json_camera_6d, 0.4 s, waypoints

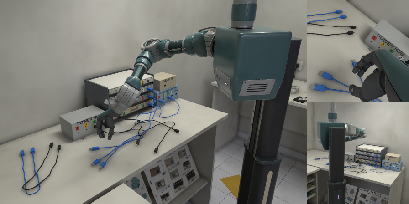R -205 146 1059, -4 98 20, -83 -15 54, 25, tips 15 27 124, 23 66 125, 7 66 125, -10 40 66, -22 39 60. Base. Camera 639, -1 -92 -38
{"arm": {"position": [-0.205, 0.146, 1.059], "rotation": [-0.554, 0.144, -0.820, -0.831, -0.149, 0.536], "gripper": 0.025, "thumb": [0.015, 0.027, 0.124], "index": [0.023, 0.066, 0.125], "middle": [0.007, 0.066, 0.125], "ring": [-0.010, 0.040, 0.066], "little": [-0.022, 0.039, 0.060]}, "base": [0.000, 0.000, 0.000]}

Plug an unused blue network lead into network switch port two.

{"arm": {"position": [-0.240, 0.231, 1.038], "rotation": [-0.536, 0.151, -0.831, -0.843, -0.137, 0.520], "gripper": 0.025, "thumb": [0.015, 0.027, 0.124], "index": [0.023, 0.067, 0.125], "middle": [0.006, 0.067, 0.125], "ring": [-0.010, 0.041, 0.065], "little": [-0.021, 0.039, 0.060]}, "base": [0.000, 0.000, 0.000]}
